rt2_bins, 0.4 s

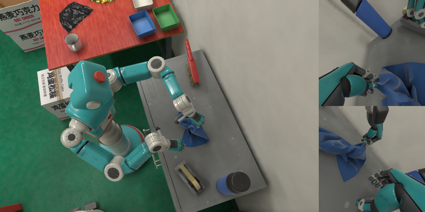R 442 37 904, 7 4 -100, 84 53 8, 36, tips 10 8 82, 14 54 82, 3 54 83, -8 54 80, -19 56 72. L 487 166 897, 9 -1 -100, -99 8 -9, 0, tips 7 -32 82, 14 -32 82, 1 -34 86, -8 -28 80, -18 -30 72. Camera 523 -181 1908, -22 33 -92, 89 46 -5

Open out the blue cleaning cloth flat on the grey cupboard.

0 132 149 118 125 131 107 111 128 128 128 128 128 128 128 128 128 128 128 128 128 128 128 128 128 128 128 128 128 255 128 128 128 128 128 128 128 128 128 128 128 128 128 128 128
